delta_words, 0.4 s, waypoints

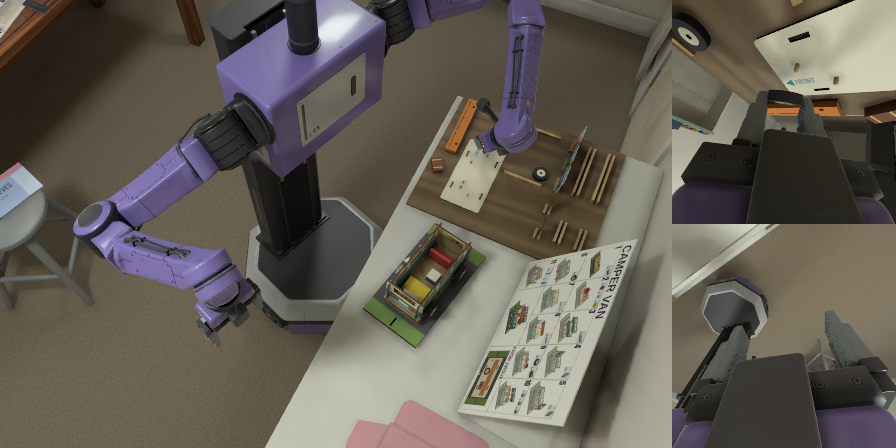R -220 1067 395, 0 100 0, -71 0 -70, 94. L 362 1233 944, -7 84 54, -90 18 -39, 39. Base. Camera 1298, -2 87 49, 100 3 0

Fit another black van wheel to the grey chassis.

R right 0 L left 99 up 1 near 115 tipnear 25 ccw 7 tipright 17 close 10 B500500500
